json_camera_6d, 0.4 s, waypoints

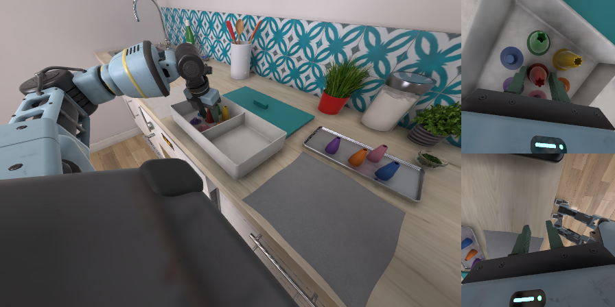R 316 193 71, 0 70 71, -46 63 -62, 32. L -78 -141 587, 15 49 86, 86 37 -36, 46. Base. Head 49 46. Camera 1244, 0 -70 -72
{"right": {"position": [0.316, 0.193, 0.071], "rotation": [0.887, 0.326, -0.328, -0.463, 0.632, -0.622], "gripper": 0.032}, "left": {"position": [-0.078, -0.141, 0.587], "rotation": [0.494, -0.791, 0.362, 0.857, 0.371, -0.359], "gripper": 0.046}, "base": [0.000, 0.000, 0.000], "head": [0.862, 0.798]}

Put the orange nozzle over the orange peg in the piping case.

{"right": {"position": [0.316, 0.193, 0.071], "rotation": [0.887, 0.326, -0.328, -0.463, 0.632, -0.622], "gripper": 0.032}, "left": {"position": [-0.066, -0.191, 0.528], "rotation": [0.512, -0.783, 0.353, 0.845, 0.384, -0.372], "gripper": 0.046}, "base": [0.000, 0.000, 0.000], "head": [0.862, 0.798]}
